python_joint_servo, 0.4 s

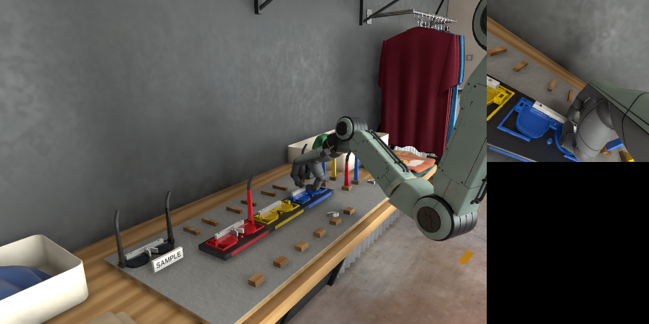R joints 3 10 113 12 -80 -14, 635 32 33, 12 4 -99, 96 23 13, 0, tips 22 43 128, 25 66 130, 8 54 76, -13 52 68. Torso joints 594. Base. Camera -265 715 436, 86 -44 -26, -47 -88 -5
arm.servo_j([0.059, 0.168, 1.969, 0.217, -1.392, -0.250])
arm.gripper.move(0.000)
arm.move_thumb(0.022, 0.043, 0.128)
arm.move_index(0.025, 0.066, 0.130)
arm.move_middle(0.008, 0.054, 0.076)
arm.move_ring(-0.013, 0.052, 0.068)
torso.move(0.594)
base.move(0.000, 0.000, 0.000)

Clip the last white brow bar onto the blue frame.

arm.servo_j([0.059, 0.157, 1.949, 0.218, -1.366, -0.257])
arm.move_thumb(0.024, 0.055, 0.123)
arm.move_index(0.028, 0.053, 0.123)
arm.move_ring(-0.013, 0.051, 0.068)
